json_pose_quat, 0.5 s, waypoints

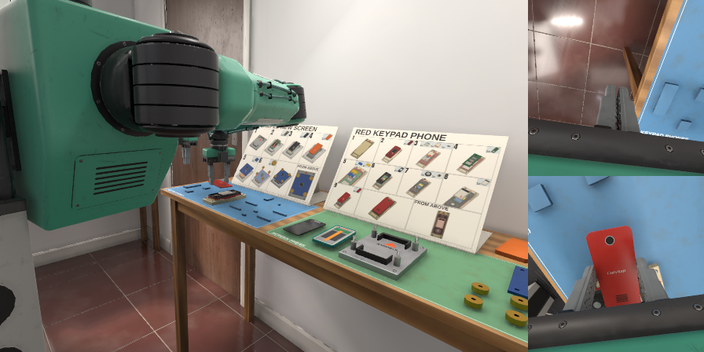R 588 171 56, 0 1 -100, 93 -36 0, 49. L 663 438 88, 0 -1 -100, -14 -99 1, 3. Base. Camera -192 -579 305, 80 56 -21, 58 -82 3
{"right": {"position": [0.588, 0.171, 0.056], "rotation": [0.003, -0.823, -0.568, -0.002], "gripper": 0.049}, "left": {"position": [0.663, 0.438, 0.088], "rotation": [0.003, 0.997, -0.072, -0.002], "gripper": 0.003}, "base": [0.000, 0.000, 0.000]}

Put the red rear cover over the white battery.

{"right": {"position": [0.579, 0.156, 0.056], "rotation": [0.000, -0.977, -0.212, 0.002], "gripper": 0.045}, "left": {"position": [0.663, 0.438, 0.089], "rotation": [-0.003, 0.997, -0.071, -0.002], "gripper": 0.007}}
